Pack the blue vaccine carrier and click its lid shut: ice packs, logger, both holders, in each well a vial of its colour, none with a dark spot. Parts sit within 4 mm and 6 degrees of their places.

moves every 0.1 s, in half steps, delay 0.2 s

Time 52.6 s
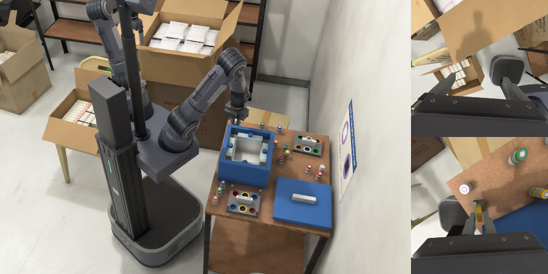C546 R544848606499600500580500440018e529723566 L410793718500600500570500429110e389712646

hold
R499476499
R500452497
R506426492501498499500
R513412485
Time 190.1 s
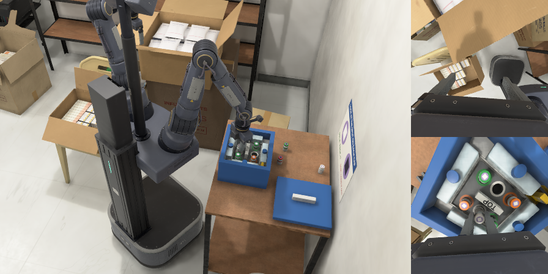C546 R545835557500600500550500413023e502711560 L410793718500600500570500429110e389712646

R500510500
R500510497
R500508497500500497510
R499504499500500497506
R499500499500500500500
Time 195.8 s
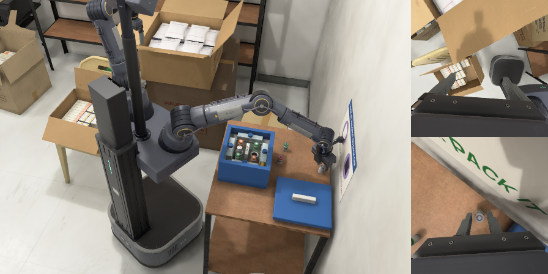C546 R644855545521597512550500413035e562768560 L410793718500600500570500429110e389713645

hold
R499496499500500500481
hold
R499496499
hold
hold
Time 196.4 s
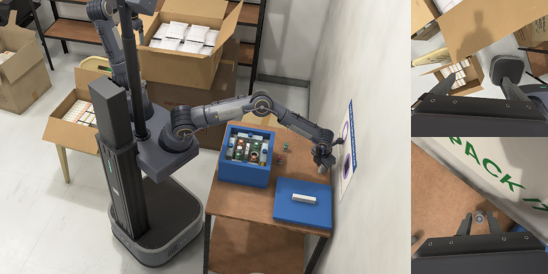C546 R644856545521597512550500413035e562769560 L410793718500600500570500429110e389713645

hold
hold
R497498500500500500492
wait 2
R494476500
R484454501
R462436503
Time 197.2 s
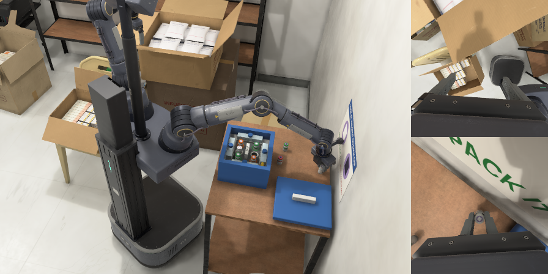C546 R644856545521597512550500413023e562769560 L410793718500600500570500429110e389713645

R436432505
R419432507e447398525
R409436508
R403436508
R403438508
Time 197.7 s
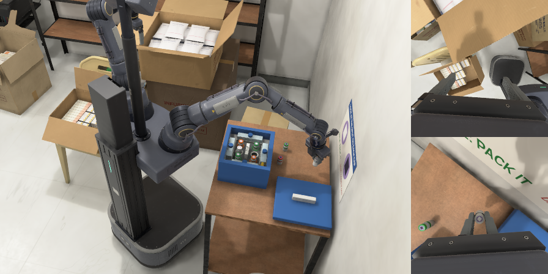C546 R632842547521597512550500413023e554750563 L410793717500600500570500429110e389713645

R403436508
R406438508
R408438507
R406440508
R403450508500502500500e399442463
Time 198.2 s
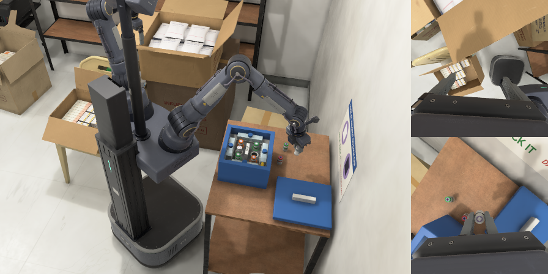C546 R608826549521597512550499413023e533726563 L410793718500600500570500429110e389712646

R402464506
R415482506
R428494505500500503500e434486411
R435500506
R430504505500500503500e445524347
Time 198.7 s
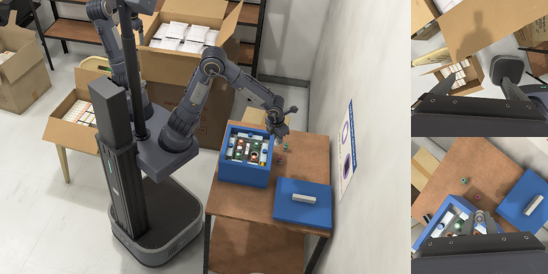C546 R584815551522597512549499413023e508713550 L410793718500600500570500429110e389712646

R423510506
R432522500499502499500
R452546504
R476560503
R487556504500498503500
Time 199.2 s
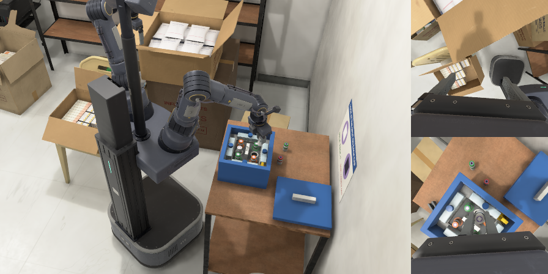C546 R566818553521597512549500413023e494717521 L410793717500600500570500429110e389712646

R496546501e540478602
R502530496499500499500e533482600
R503520494e526490574
R501508499e513496534
R500506497e508500514
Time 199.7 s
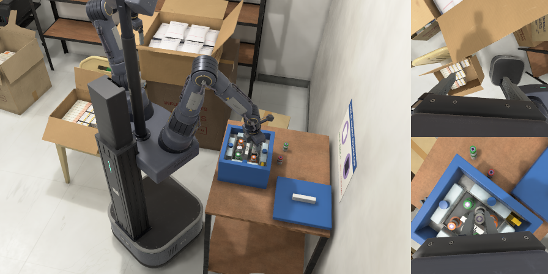C546 R563830554520597512550500413023e503713540 L410793717500600500570500429110e389713646

Re503500503
hold
hold
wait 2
R500500497
hold
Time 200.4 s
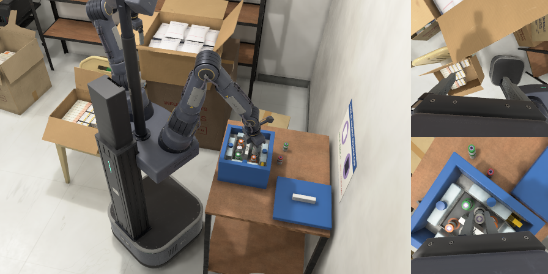C546 R563832554521597511549499413023e505712544 L410793718500600500570500429110e389712646

hold
hold
R499502499
R499506499501500499500
R499510499
R500510500
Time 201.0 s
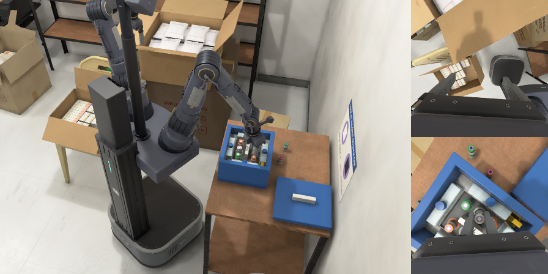C546 R563832553521597511550499413023e505712545 L410793718500600500570500429110e389712646

R500510500
R499510499
R499510499
R499508499
R500508500
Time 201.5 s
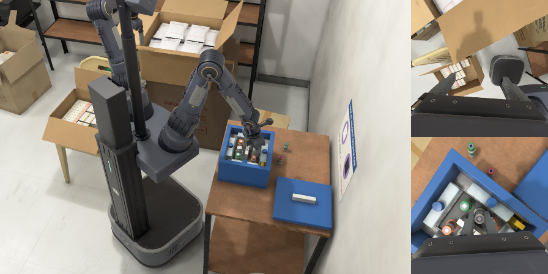C546 R563835553521597512550500413023e508713547 L410793718500600500570500429110e389712646

R499510499
R499508499500500500510
R499504499500500500506
R499500499
hold
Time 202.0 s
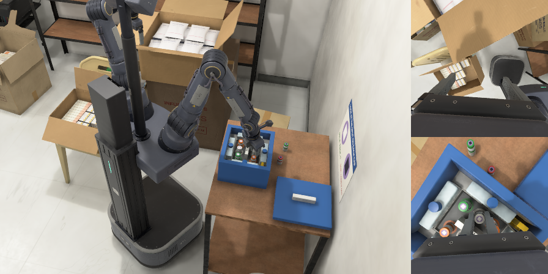C546 R563838553521597512549500413023e511714549 L410793718500600500570500429110e389712646

hold
hold
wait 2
R500476500
R500454500
R497446500501500501500
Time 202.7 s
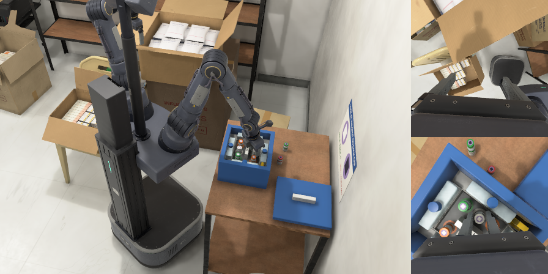C546 R563838553521597512550500413029e511714549 L410793718500600500570500429110e389712646

R494454500
R500454497500500500507
R518454478497506500500
R531462466497512503500
R538476459497516506500
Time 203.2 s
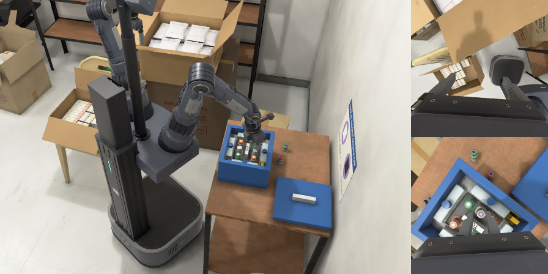C546 R563826553521597512550500413029e498715527 L410793717500600500570500429110e389712646

R540488455498518507500
R543492452497518506500e545476619
R547490451497520503500e555486629
R553496442497522506500
R559500437498524507500
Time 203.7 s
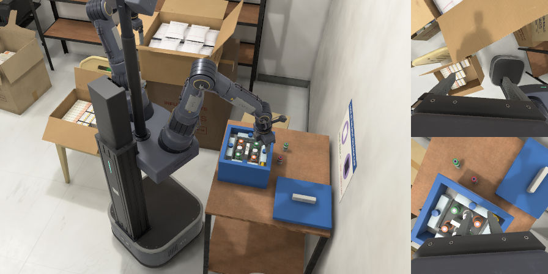C546 R573820543518598508537500407036e502713537 L410793717500600500570500429110e389712646

R565508429497528508500
R569514422497530508500
R571524420500530508500
R569532419500530508500
R566538422500530508500
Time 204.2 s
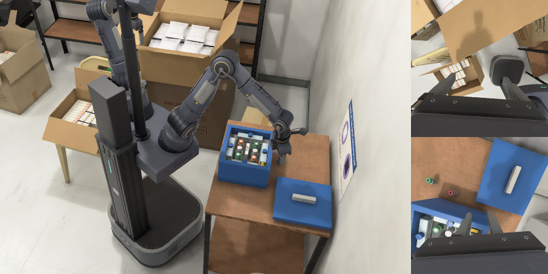C546 R588821526512599501515500401036e524720557 L410793718500600500570500429110e389712646

R566542424500530508500e593596482
R563546427500528508500
R557546436501524507500
R541544451501518504500
R527544467500514503500
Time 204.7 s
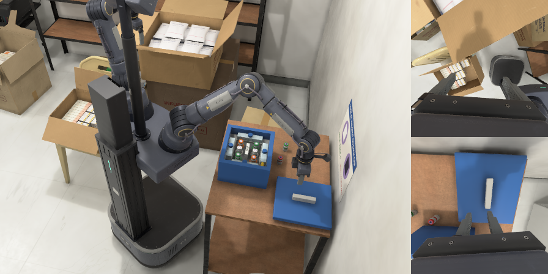C546 R606832507502600500489500401036e550743554 L410793718500600500570500429110e389713646

R515536484
R506524495
R499512499
R497502500
hold
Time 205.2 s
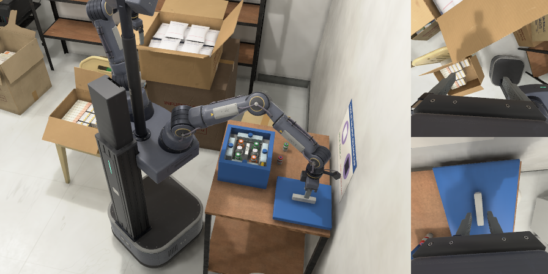C546 R613842499499600501479500402036e557758547 L411793717500600500570500429110e389712646

hold
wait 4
R497496500
hold
R497498500
hold
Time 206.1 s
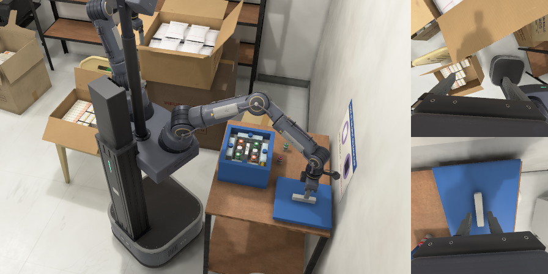C546 R613843499500600500479500402036e557758547 L411793718500600500570500429110e389712646

R497504500
R496518501
R494534500499502499500
R496544498
R497544500
R499538499
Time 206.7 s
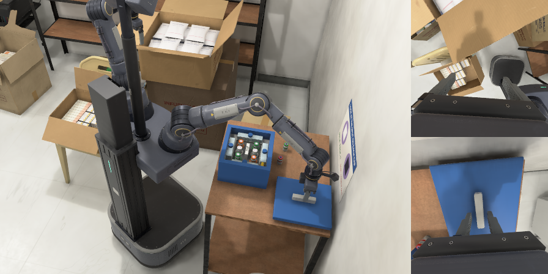C546 R613846499500600500479500402036e558759547 L410793718500600500570500429110e389712646

R497532500
hold
R497504500
R497500500500500500474
hold
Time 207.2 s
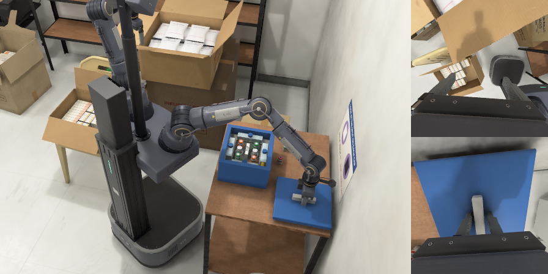C546 R613856499500600500478500402036e560763546 L410793717500600500570500429110e389712646

R497498500
hold
hold
hold
hold
hold
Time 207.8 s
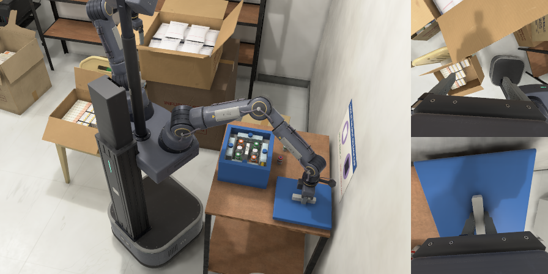C546 R613856499500600500478500402020e560763546 L410793718500600500570500429110e389713646

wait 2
R499476499e498494507
R497452500
R497420500
R494400500500498500500
R497390503
R494388503500496500500
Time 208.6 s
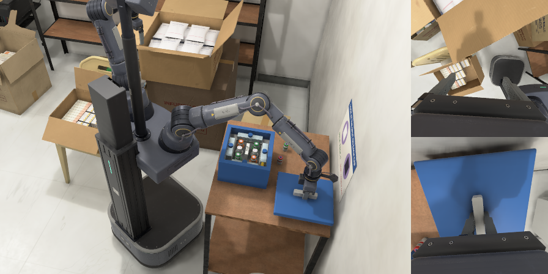C546 R613845499500600500478500402020e558759548 L411793717500600500570500429110e389713645

R490394507500494500500
R485402511500492500500
R474426522501482499500e471452519
R462450533501472499500e464446528
R452476542500466500500
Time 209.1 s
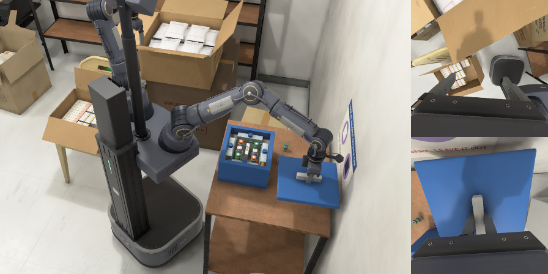C546 R611818501500600500484500401020e551745548 L410793717500600500570500429110e389713645

R449488545499464501500
R447494546500462500500
R446494548500460500500
R446494548500462500500
R449496548501462501500
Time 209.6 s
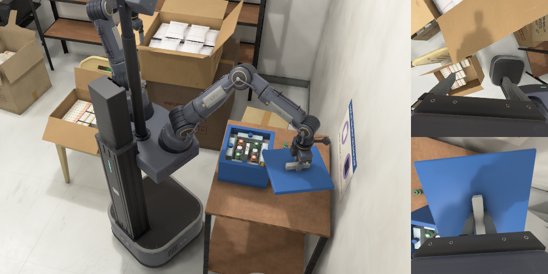C546 R599814513501600500516500401020e539731555 L411793718500600500570500429110e389712646

R447496546501462501500
R449494545501462501500
R447494546500462500500
R449494545500464500500
R449494545500464500500
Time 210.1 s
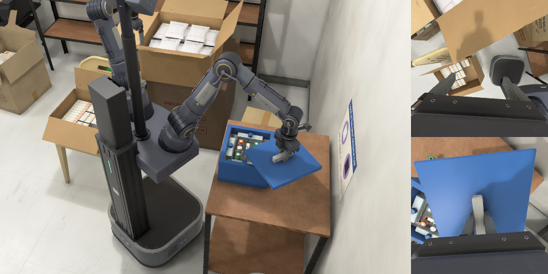C546 R587813524500600500546500411020e524719554 L410793718500600500570500429110e389712646

R447494546501462501500
R447496546503462500500
R447496546501462499500
R450494546500462500500
R449494548500462500500
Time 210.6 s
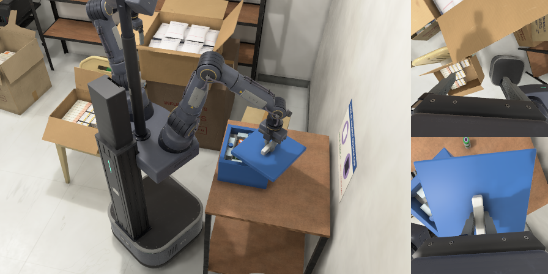C546 R574812536500600500573500432020e507713544 L410793718500600500570500429110e389712646

R447494546501462501500e463516425
R447496546501462501500e468520431
R452500542500464500500e479516451
R456506538500468500500e488510470
R468520527500478500500e499502493
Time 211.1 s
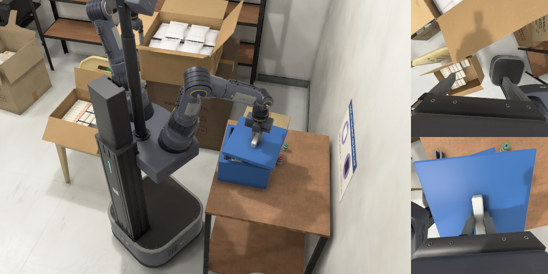C546 R561812548500600501592500461020e496716525 L410793717500600500570500429110e389713646

R481534518501486501500e509496513
R490532510e512494522
R497520503500498500500
R499510499
hold
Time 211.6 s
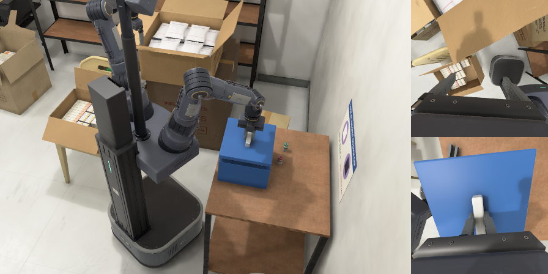C546 R554818555500600501598500478020e496716524 L410793718500600500570500429110e389713646

hold
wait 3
R501500499
hold
hold
hold
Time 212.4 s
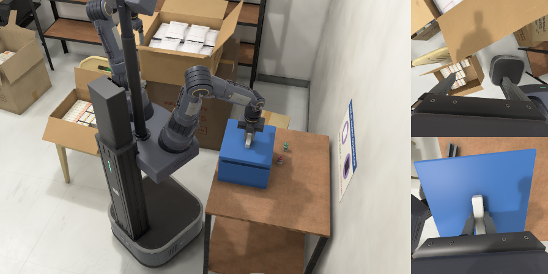C546 R554819555500600501598500478020e497715526 L410793718500600500570500429110e389713646

R497500500
R499504501
R499508501
R500510500
R499510499
R499508499
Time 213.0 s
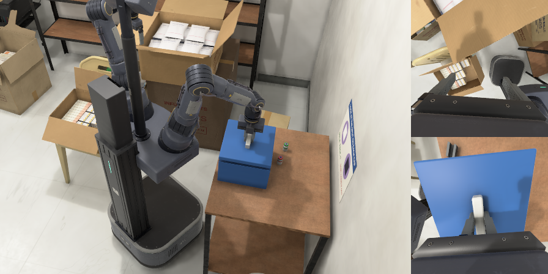C546 R554821555500600501598500478020e497715527 L410793718500600500570500429110e389713646

R499508499
R500510500
R499510499
R499512499
R499516499
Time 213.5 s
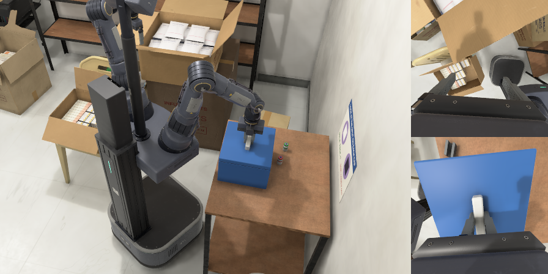C546 R554823555500600500598500478020e499714531 L410793718500600500570500429110e389713646

R499520499
R499524499
R503500497
R501500499
hold
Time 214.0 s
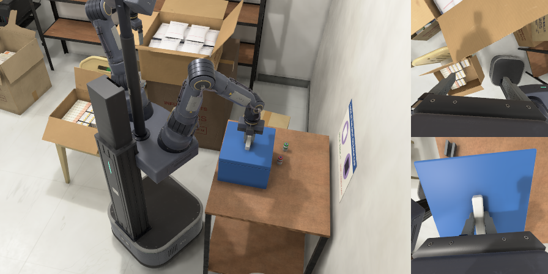C546 R554823555500600500598500478020e500713533 L410793718500600500570500429110e389712646

hold
hold
hold
R499500499
hold
R497500500
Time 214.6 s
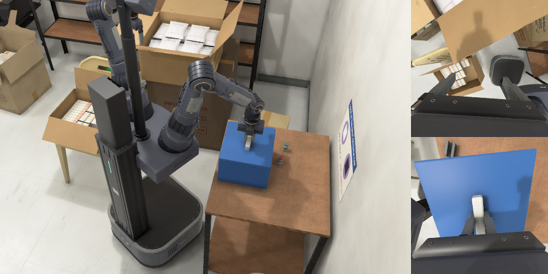C546 R554823555500600500598500478020e499714532 L410793718500600500570500429110e389713646

R497498500
hold
hold
R497498500501500499520
hold
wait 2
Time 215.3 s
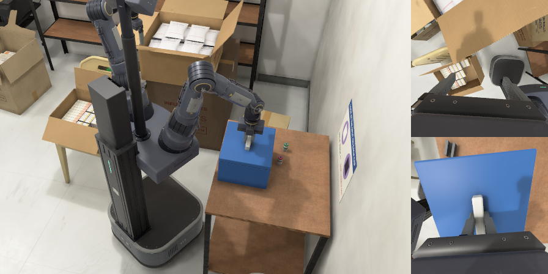C546 R554823555500600500598500478020e499714531 L410793718500600500570500429110e389713646

R499498499
hold
hold
hold
R500496500
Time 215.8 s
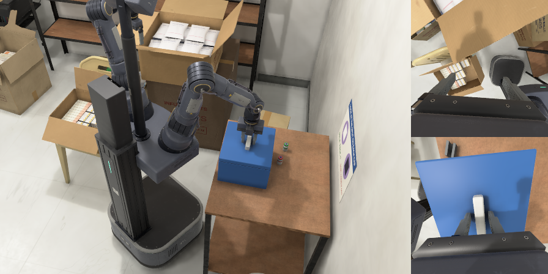C546 R554823555501600501598500478040e499714530 L410793718500600500570500429110e389713646

R500478500
R499458499
R497438500
R494426505
R485432528
R473442553
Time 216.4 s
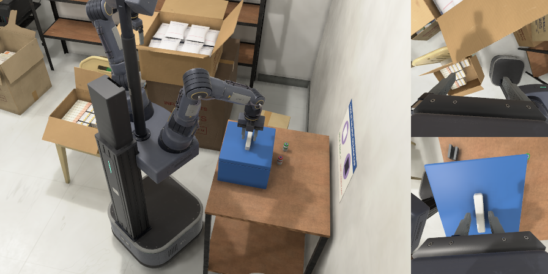C546 R554815555501600501598499478040e495717522 L410793718500600500570500429110e389713646

R462454576
R457462586500500503500
R457470586
R462474576
R468478563
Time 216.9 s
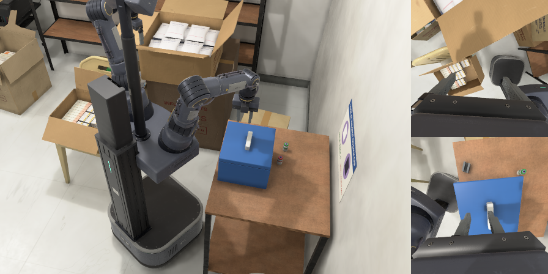C546 R547801570501600501598499478040e493719517 L410793718500600500570500429110e389713646

R474482549
R482488533
R489492521
R495496510
R497498503500498500500
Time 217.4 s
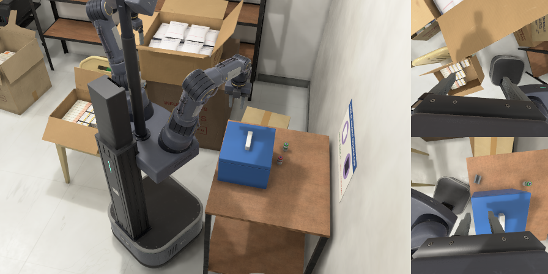C546 R540796585500600501598500478040e497717522 L410793718500600500570500429110e389713646

R499500499
hold
hold
hold
hold
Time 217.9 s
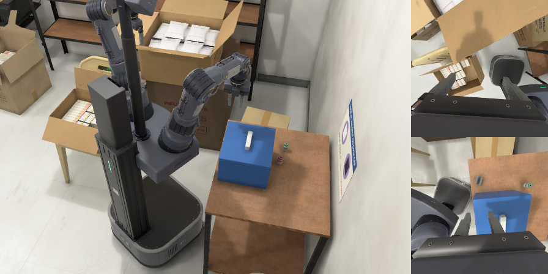C546 R539795587500600501598500479040e497717523 L410793718500600500570500429110e389713646

hold
hold
hold
hold
hold
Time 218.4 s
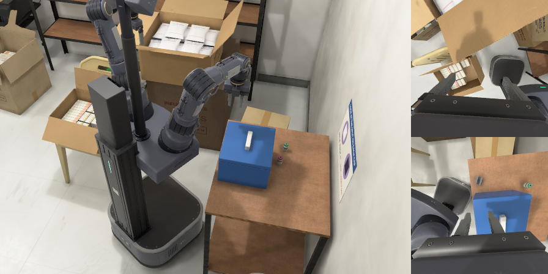C546 R539795587500600501598500479040e497717523 L410793718500600500570500429110e389713646

done
